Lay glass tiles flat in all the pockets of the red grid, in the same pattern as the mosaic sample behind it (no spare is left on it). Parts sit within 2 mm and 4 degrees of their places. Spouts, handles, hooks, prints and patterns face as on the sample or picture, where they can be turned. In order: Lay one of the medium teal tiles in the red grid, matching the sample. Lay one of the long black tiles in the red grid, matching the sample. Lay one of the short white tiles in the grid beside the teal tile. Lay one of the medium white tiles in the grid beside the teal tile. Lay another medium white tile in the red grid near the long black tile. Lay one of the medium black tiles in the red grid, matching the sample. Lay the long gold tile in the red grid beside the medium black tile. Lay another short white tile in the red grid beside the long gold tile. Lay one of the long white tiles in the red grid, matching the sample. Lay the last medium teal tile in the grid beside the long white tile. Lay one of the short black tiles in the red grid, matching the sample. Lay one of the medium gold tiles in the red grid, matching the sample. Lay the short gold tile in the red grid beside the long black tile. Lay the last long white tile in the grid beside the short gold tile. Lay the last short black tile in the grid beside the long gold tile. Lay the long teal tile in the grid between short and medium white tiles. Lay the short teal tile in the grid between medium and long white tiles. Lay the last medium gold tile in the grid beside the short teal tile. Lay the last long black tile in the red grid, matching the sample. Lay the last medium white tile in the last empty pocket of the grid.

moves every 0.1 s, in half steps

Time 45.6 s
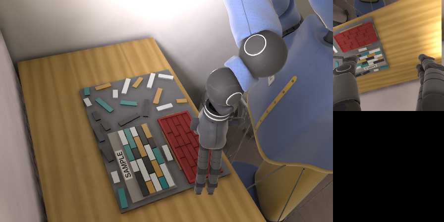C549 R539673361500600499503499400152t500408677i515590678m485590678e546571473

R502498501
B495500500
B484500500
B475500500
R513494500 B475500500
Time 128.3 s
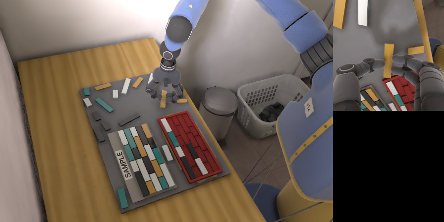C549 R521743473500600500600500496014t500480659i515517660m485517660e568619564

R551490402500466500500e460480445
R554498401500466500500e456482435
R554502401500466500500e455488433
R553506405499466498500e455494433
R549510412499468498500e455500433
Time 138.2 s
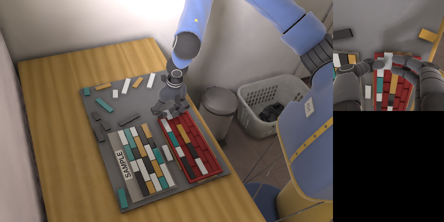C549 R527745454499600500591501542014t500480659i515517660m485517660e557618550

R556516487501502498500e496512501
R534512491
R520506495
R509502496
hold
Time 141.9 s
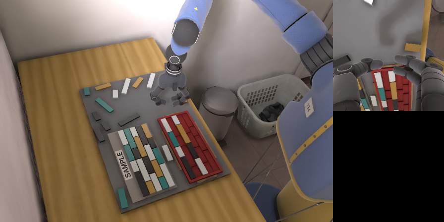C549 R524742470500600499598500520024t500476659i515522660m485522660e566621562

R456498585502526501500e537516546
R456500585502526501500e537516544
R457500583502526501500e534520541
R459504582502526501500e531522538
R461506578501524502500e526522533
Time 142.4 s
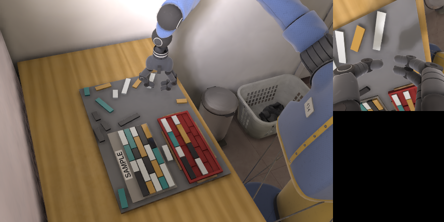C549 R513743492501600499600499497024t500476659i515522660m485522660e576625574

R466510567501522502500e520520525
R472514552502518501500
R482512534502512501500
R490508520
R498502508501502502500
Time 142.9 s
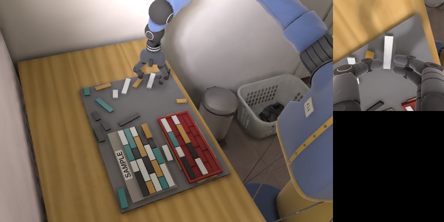C549 R506747506500600500599500483024t500476659i515522660m485522660e579629578

hold
R502498499
hold
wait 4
R501504498
R501514498
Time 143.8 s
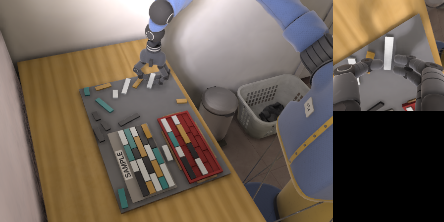C549 R506748506500600500599500483024t500476659i515522660m485522660e579630579

R501516498
R500512500t500506500i500495500m500496500
R502504499m500495500
R502500499t500505500i500495500m500495500
Rt500503500i500495500m500495500
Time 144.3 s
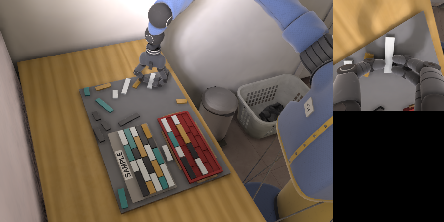C549 R505751506500600500599500483014t500481659i515518660m485518660e578632579

Rt500498500i500499500m500495500
Rt500500499i500498499m500499499
Rt500502498i500498498m500498498
Rt500504497i500497498
R502488499t500504498
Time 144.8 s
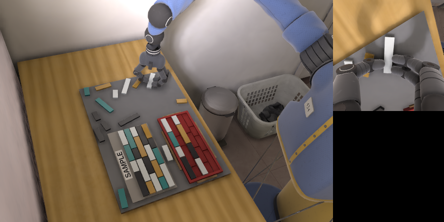C549 R505752506500600500599500483014t500480658i515517660m485517660e578632579

R504478495t500505498i500496499m500497499
R511470484500498500500
R519466472500496500500i500496498
R529468452500492500500e494478486
R540472433501490498500
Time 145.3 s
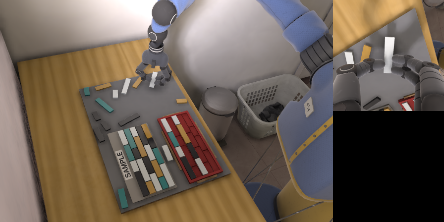C549 R509745500499600500599500486014t500481659i515517661m485517660e579628577

R549480418501488498500
R552488413500486500500
R555494412500486500500e468486466
R555496412500486500500e466484461
R555496410499484498500e463486456
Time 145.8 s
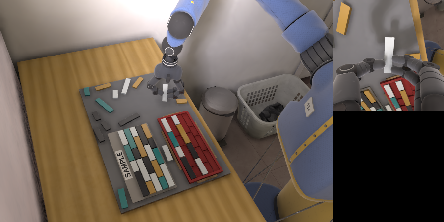C549 R523742477499600501600501498014t500481659i515517660m485517660e570622567

R555498410499484498500e462490453
R555498410498486499500e461490449
R555498410498486499500e459490446
R555498412499486498500e457490440
R555498410499486498500e457490433
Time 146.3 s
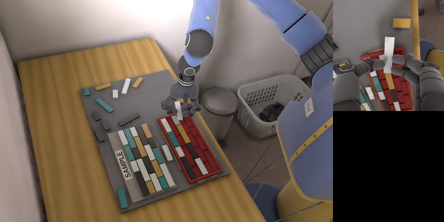C549 R536742456500600501599500511014t500481659i515517660m485517660e558617551

R555498410500486500500e456490429
R553496411500486500500e457492425
R555496412498486499500e460492422
R555498410498486499500e461492418
R555502412498486499500e463496412
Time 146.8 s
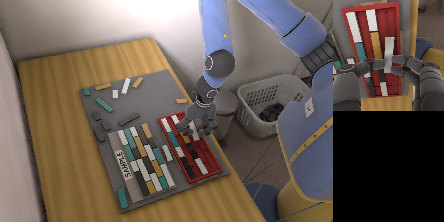C549 R552742429499600501597500526014t500481659i515517660m485517660e546613527

R553504409499484498500e464500408
R550506415499486498500e468502409
R548510422500488500500
R539514438500490500500
R531516451498492499500
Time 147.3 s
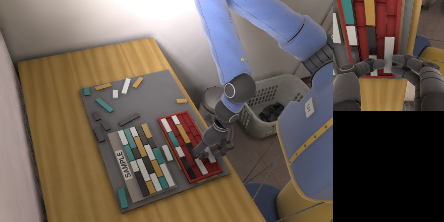C549 R565745407500600501593500537014t500481659i515517660m485517660e537612499

R519512470498494499500
R511506484
R507502492
hold
hold
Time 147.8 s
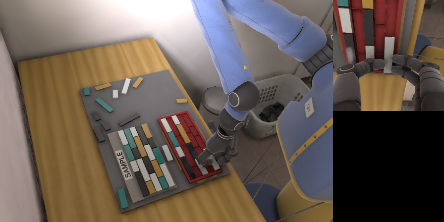C549 R567748403500600500592500540014t500481659i515517660m485517660e535614494

hold
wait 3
R502500499
R502504501
R502508501
R502508499
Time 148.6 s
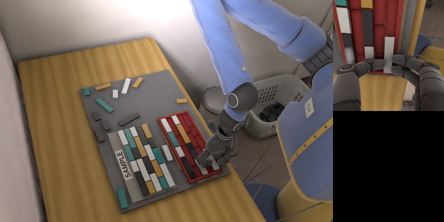C549 R567749403500600500592500540014t500481659i515517660m485517660e535615494

R502504499
R502502499
hold
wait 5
Rt500502499i500498499m500498499
Rt500499500i500499500m500499500
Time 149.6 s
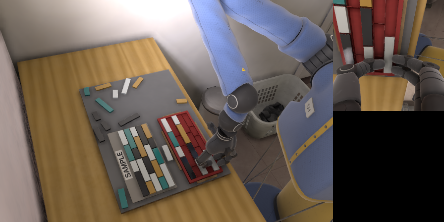C549 R567750403500600500592500540014t500480659i515517660m485517660e535616494

Rt500498500i500502500m500502500
Rt500498500
Rt500499500i500503500m500503500
hold
R503494497t500499500i500502500m500502500
R502486499
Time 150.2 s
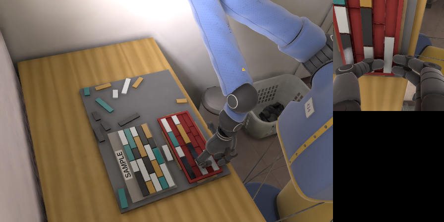C549 R568749403500600500592500540019t500479659i515520661m485520660e535616494

R495476494e509482511
R482468489e512480510
R463470477500502500500e508486507
R441480466e502496499
R423490457500502500500e495504488
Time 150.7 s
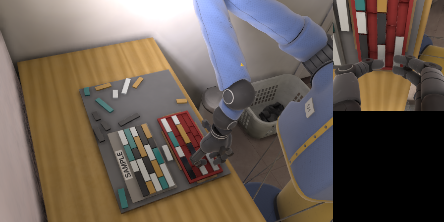C549 R559743399500600500592500539020t500478659i515521661m485521661e537612494

R414496452500504500500e492508479
R408498450499504502500
R407498448499504502500
R409498448
R408498450499504502500e493510458
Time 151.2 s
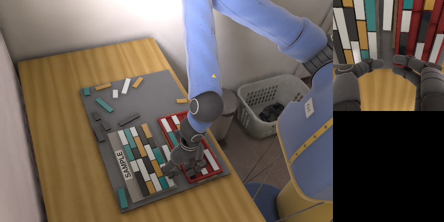C549 R534743386501600500593499536020t500478659i515520661m485521661e534614486

R406498450e493510452
R407498448499504504500e492512450
R407500448e493514446
R406502450499504502500
R410506451
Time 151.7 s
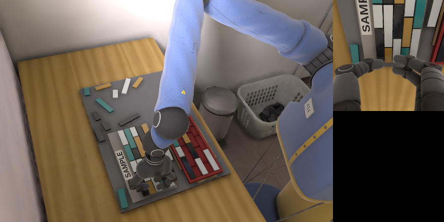C549 R508743373501600500594499533020t500478659i515521661m485521661e533617471

R414508452499502504500
R425514457501502504500
R443516467
R461512476499502504500
R479508486
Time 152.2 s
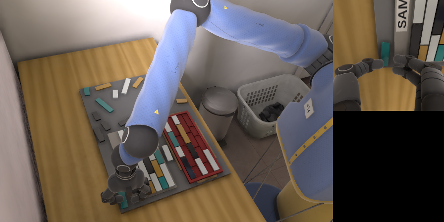C549 R490747363501600501595499531020t500478659i515520661m485521661e531623457

R492506493
hold
hold
hold
hold
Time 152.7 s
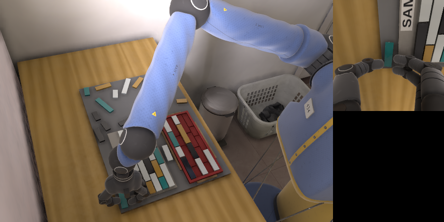C549 R488748362500600500595500531020t500478659i515521661m485521661e531624457

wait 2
R502506499
R502514499
R502514499
R502510499t500505500i500495500m500495500
R502506499t500506500
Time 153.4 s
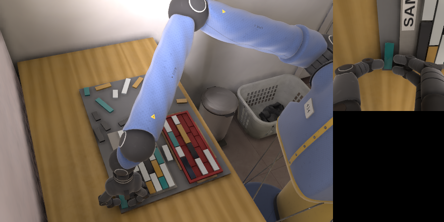C549 R487751362500600500595500531019t500479659i515520661m485520661e530626457

R502502499i500494500m500494500
Rt500500499i500499499m500499499
Rt500501498i500498498m500498498
Rt500504497i500497498m500497498
hold
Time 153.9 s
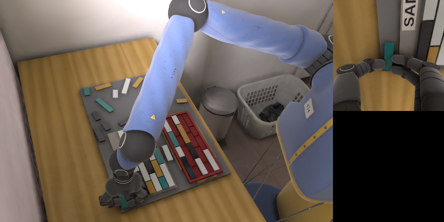C549 R487752362500600500595500531014t500481659i515517660m485517660e530627457

Ri500496499m500496499
R502490499e502494492
R504480499
R514470508
R527466520500498500500
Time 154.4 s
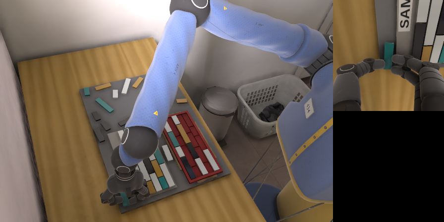C549 R489747364499600500595501531014t500480659i515517661m485517661e531623458

R545468538
R563474554501498498500
R577480564501496498500
R584486568e508480579
R588494571501498498500e509484576
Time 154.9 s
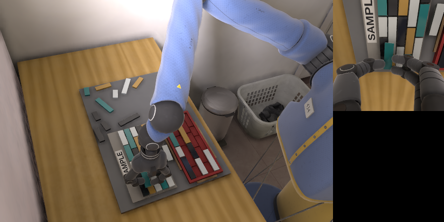C549 R508742380499600499594501533014t500480659i515517661m485517661e533616477

R588496571501496498500
R588498571501496498500
R588498571502496499500
R588498571e515492565
R586500571501496496500e517492570
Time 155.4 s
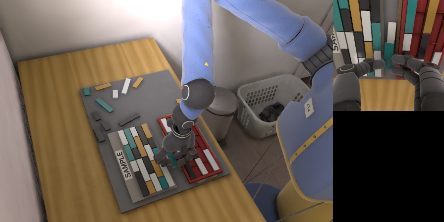C549 R532742400499600500593501536014t500480659i515517661m485517661e537613497

R588502571
R588504571501496498500
R582508568
R576512562502498499500e515504550
R565514550503498497500e510506538
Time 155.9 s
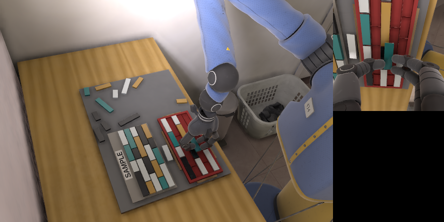C549 R553745418499600500592501539014t500480659i515517661m485517661e542612514

R548514537e506510531
R531512524501498498500
R518508511
hold
hold
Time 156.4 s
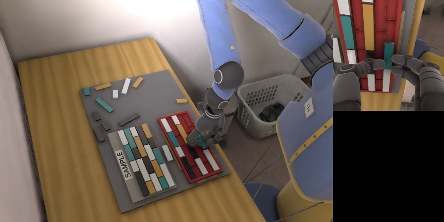C549 R559747423500600500592500540014t500480659i515517661m485517661e542614519

hold
hold
R502498499
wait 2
R503502497
R503506497
R503508497
